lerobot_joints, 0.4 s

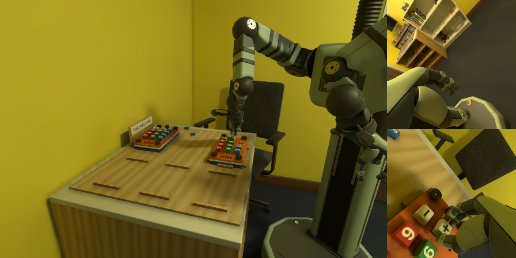R joints 121 14 19 115 53 -28 124, 342 -298 67, 3 2 -100, -73 -68 -3, 18, tips 12 24 104, 20 54 105, 6 54 105, -9 36 47. L joints 128 15 34 111 67 -48 129, 358 238 151, 1 0 -100, 86 -50 1, 35, tips 12 -15 104, 20 -63 105, 6 -63 105, -9 -34 56. Torso joints 713. Base. Camera 948 436 433, -45 -83 -33, -88 48 0
{"right_j1.pos": 120.7, "right_j2.pos": 14.4, "right_j3.pos": 19.5, "right_j4.pos": 115.4, "right_j5.pos": 53.2, "right_j6.pos": -28.2, "right_j7.pos": 123.6, "right_grip.pos": 22, "right_thumb_x.pos": 12.5, "right_thumb_y.pos": 23.6, "right_thumb_z.pos": 104.2, "right_index_x.pos": 19.9, "right_index_y.pos": 54.2, "right_index_z.pos": 105.1, "right_middle_x.pos": 5.6, "right_middle_y.pos": 54.4, "right_middle_z.pos": 104.9, "right_ring_x.pos": -8.7, "right_ring_y.pos": 35.7, "right_ring_z.pos": 47.4, "left_j1.pos": 127.5, "left_j2.pos": 14.9, "left_j3.pos": 34.1, "left_j4.pos": 110.6, "left_j5.pos": 67.4, "left_j6.pos": -48.1, "left_j7.pos": 129.2, "left_grip.pos": 43, "left_thumb_x.pos": 12.3, "left_thumb_y.pos": -15.3, "left_thumb_z.pos": 104.2, "left_index_x.pos": 20.3, "left_index_y.pos": -62.7, "left_index_z.pos": 105.2, "left_middle_x.pos": 5.6, "left_middle_y.pos": -63.1, "left_middle_z.pos": 105.2, "left_ring_x.pos": -8.7, "left_ring_y.pos": -33.9, "left_ring_z.pos": 55.5, "t1.pos": 712.6, "forward.pos": 0.0, "left.pos": 0.0, "turn_left.pos": 0.0}

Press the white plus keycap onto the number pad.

{"right_j1.pos": 119.3, "right_j2.pos": 14.2, "right_j3.pos": 19.3, "right_j4.pos": 114.8, "right_j5.pos": 52.7, "right_j6.pos": -27.4, "right_j7.pos": 123.8, "right_grip.pos": 4, "right_thumb_x.pos": 14.3, "right_thumb_y.pos": 42.4, "right_thumb_z.pos": 97.5, "right_index_x.pos": 18.9, "right_index_y.pos": 45.0, "right_index_z.pos": 102.2, "right_middle_x.pos": 5.0, "right_middle_y.pos": 45.2, "right_middle_z.pos": 101.2, "right_ring_x.pos": -8.7, "right_ring_y.pos": 35.3, "right_ring_z.pos": 48.1, "left_j1.pos": 127.5, "left_j2.pos": 14.9, "left_j3.pos": 34.1, "left_j4.pos": 110.6, "left_j5.pos": 67.4, "left_j6.pos": -48.1, "left_j7.pos": 129.2, "left_grip.pos": 44, "left_thumb_x.pos": 12.5, "left_thumb_y.pos": -15.2, "left_thumb_z.pos": 104.2, "left_index_x.pos": 20.3, "left_index_y.pos": -62.5, "left_index_z.pos": 105.1, "left_middle_x.pos": 5.7, "left_middle_y.pos": -63.2, "left_middle_z.pos": 105.3, "left_ring_x.pos": -8.7, "left_ring_y.pos": -33.8, "left_ring_z.pos": 55.6, "t1.pos": 712.6, "forward.pos": 0.0, "left.pos": 0.1, "turn_left.pos": 0.0}
